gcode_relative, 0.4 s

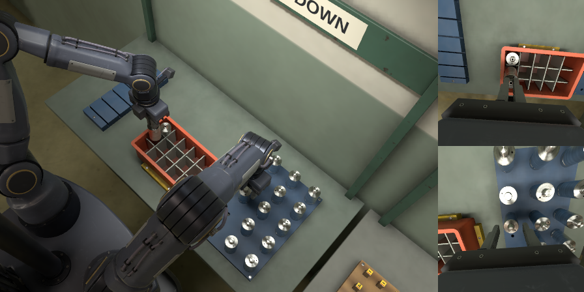R 479 -221 91, 0 0 -100, 0 -100 0, 50. L 420 95 149, 0 0 -100, 0 -100 0, 9. Base. Camera 79 -458 1138, 37 32 -87, 69 -72 3

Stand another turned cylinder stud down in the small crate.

T1 G91 G1 X0.5 Y0.2 Z-26.9 A0.0 B-0.4 C-0.5 S49.9
T2 G91 G1 X-0.8 Y-0.5 Z-38.8 A0.0 B0.0 C0.0 S0.4
